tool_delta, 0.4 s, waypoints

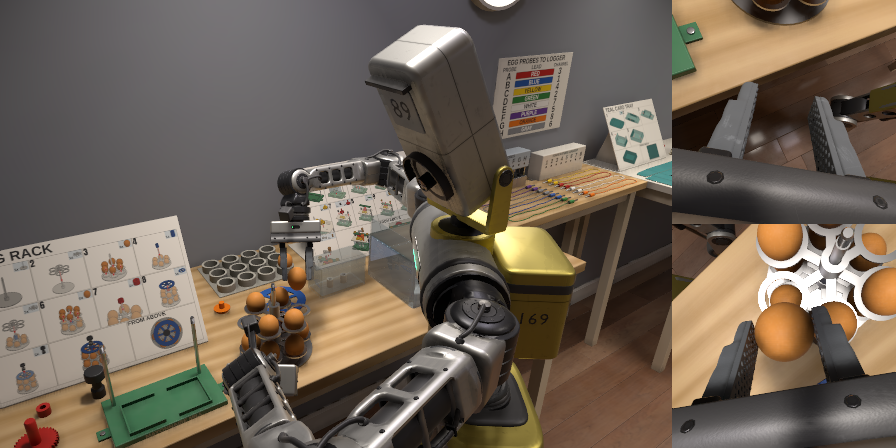R -85 574 997, 3 89 -46, -100 0 -8, 42. L -113 630 714, 3 69 72, 100 0 -3, 40. Base. Camera 1617, 0 41 91, 100 0 0

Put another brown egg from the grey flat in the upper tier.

R527498517512501479495 L500500500 B500500500
